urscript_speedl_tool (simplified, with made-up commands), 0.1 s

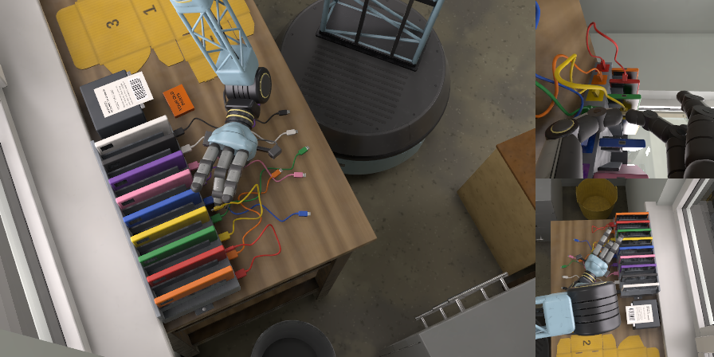R -97 1220 380, -21 3 -98, -5 -100 -2, 4, tips 0 -16 159, 30 94 177, 0 11 162, -30 107 171. Camera 2052, 0 94 34, 100 0 0

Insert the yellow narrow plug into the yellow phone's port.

speedl(in_tool([-0.010, -0.005, 0.007, 0.00, 0.00, 0.00]), a=5)
rq_move(255)
set_thumb([0.000, 0.000, 0.000])
set_index([0.000, 0.000, 0.000])
set_middle([0.000, 0.000, 0.000])
set_ring([0.000, 0.000, 0.000])
